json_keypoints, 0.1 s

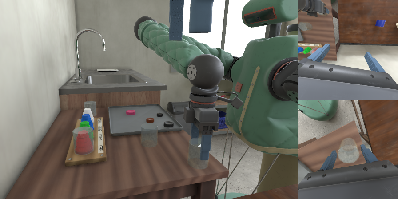R 451 317 49, 0 0 -100, 0 100 0, 75. L 558 522 334, 0 0 -100, 0 100 0, 110. Camera 622 776 301, -7 -97 -24, -100 6 1
{"right": {"points": [450.8, 317.5, 169.5, 450.7, 270.0, 49.6, 450.7, 364.6, 49.4]}, "left": {"points": [558.5, 522.0, 454.1, 558.4, 586.9, 334.1, 558.3, 456.9, 334.2]}}

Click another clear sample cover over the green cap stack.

{"right": {"points": [451.1, 317.9, 169.0, 450.9, 286.3, 49.0, 450.8, 348.8, 48.9]}, "left": {"points": [558.8, 522.2, 454.0, 558.5, 586.9, 333.9, 558.4, 456.9, 334.1]}}
